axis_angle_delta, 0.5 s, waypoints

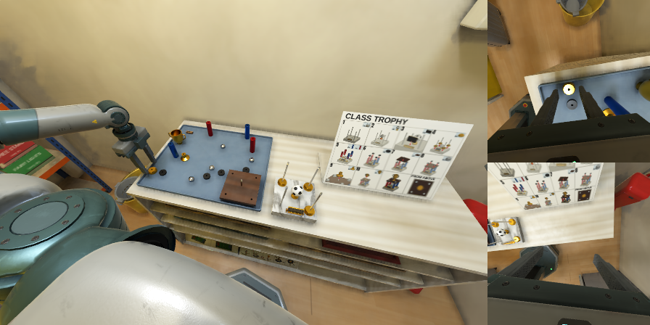R 527 -370 356, 0 0 -100, 0 -100 0, 128. L 336 623 49, 0 -1 -100, 97 24 0, 52. Head 28 49. Camera 123 38 598, 58 31 -75, 47 -88 0

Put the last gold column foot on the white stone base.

right position: 0.0 0.0 0.0
left position: 0.1 0.0 -2.9; rotation: 0.17 0.10 0.98 1.1
